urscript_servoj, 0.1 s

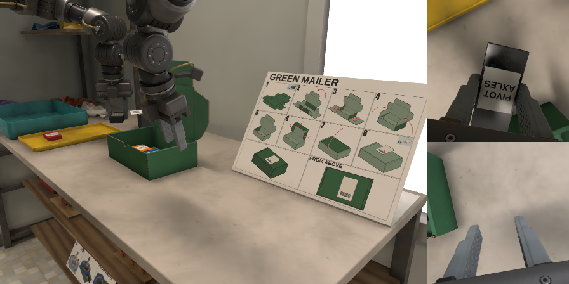R joints 96 43 -115 134 -64 -31 0, 447 -240 140, 34 12 -93, -5 -99 -14, 40. L joints 93 23 -113 93 -73 -7 32, 557 230 105, 11 14 -98, 78 -62 0, 41. Torso joints 803. Base. Camera 22 -817 354, 65 70 -29, 73 -69 0
servoj([1.6745, 0.7438, -2.0000, 2.3393, -1.1108, -0.5380, -0.0033]) # right
rq_move(162) # right
servoj([1.6198, 0.4064, -1.9717, 1.6263, -1.2820, -0.1254, 0.5513]) # left
rq_move(159) # left
set_torso([0.803])
set_base([0.000, 0.000, 0.0000])

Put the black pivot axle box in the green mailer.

servoj([1.6907, 0.7440, -1.9972, 2.3479, -1.1195, -0.5235, 0.0092]) # right
servoj([1.6557, 0.3160, -1.9836, 1.6610, -1.2642, -0.1082, 0.4877]) # left
rq_move(170) # left
set_torso([0.797])
set_base([0.000, 0.000, -0.0001])
